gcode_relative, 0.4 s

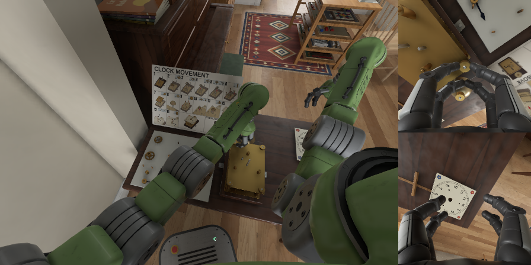R 462 -594 204, 0 0 -100, 100 0 0, 69, tips 18 -43 146, 18 43 147, -18 43 147, -18 -43 147. L 456 -267 113, 0 0 -100, 90 44 0, 15, tips 18 15 146, 18 -16 146, -18 -5 142, -18 7 142. Base. Camera 104 -19 743, 55 -12 -82, -21 -98 0

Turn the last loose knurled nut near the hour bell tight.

T1 G91 G1 X0.0 Y0.0 Z0.0 A0.0 B0.0 C0.0 S69.5
T2 G91 G1 X-14.5 Y0.4 Z0.0 A0.1 B-0.2 C-49.1 S0.5
T2 M100 (thumb) 0.2 2.2 1.9
T2 M100 (index) 0.0 -2.6 1.4
T2 M100 (middle) 0.0 -2.0 2.0
T2 M100 (ring) 0.0 2.5 1.8
